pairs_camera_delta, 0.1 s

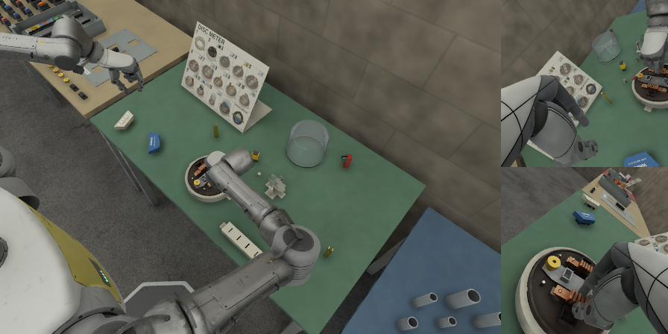R -125 33 1130, -1 52 86, -69 -63 37, 4, tips 16 36 134, 17 64 135, 7 48 68, -11 47 60. L -393 -260 1028, 0 54 84, -96 24 -16, 12, tips 15 -30 134, 16 -71 136, 7 -47 80, -11 -43 71. Base. Camera 1044, 1 -54 -84

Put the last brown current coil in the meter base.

R: position x=+0 y=+3 z=+4 grip=-4 thumb thumb_x=+1 thumb_y=+16 thumb_z=-5 index index_x=+2 index_y=-16 index_z=-6 middle middle_x=+0 middle_y=+0 middle_z=+0 ring ring_x=+0 ring_y=-1 ring_z=+0 | L: grip=-1 thumb thumb_x=-1 thumb_y=+1 thumb_z=+0 index index_x=+0 index_y=+0 index_z=+0 middle middle_x=+0 middle_y=+0 middle_z=+0 ring ring_x=+0 ring_y=+0 ring_z=+0 | base forward=+0 left=+0 turn_left=+0.0
